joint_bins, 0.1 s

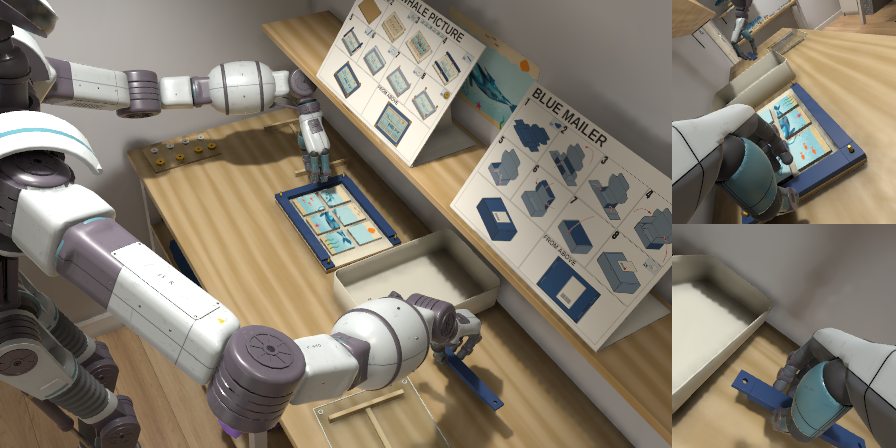R joints 80 69 -93 85 66 -29 26, 727 -527 98, 3 -1 -100, 100 7 3, 20, tips 21 36 153, 34 77 155, 9 77 154. L joints 60 28 -42 62 85 -81 -77, 767 182 79, 1 -3 -100, 4 100 -3, 32, tips 21 -32 153, 34 -84 155, 10 -84 154. Torso joints 548. Base. Camera -12 -1177 1342, 39 62 -68, 87 -50 5

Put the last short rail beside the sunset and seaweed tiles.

130 129 129 134 142 127 106 13 128 128 128 128 128 128 128 128 128 128 128 128 128 128 128 128 70 128 128 128 128 128 128 128 128 128 128 128 128 128
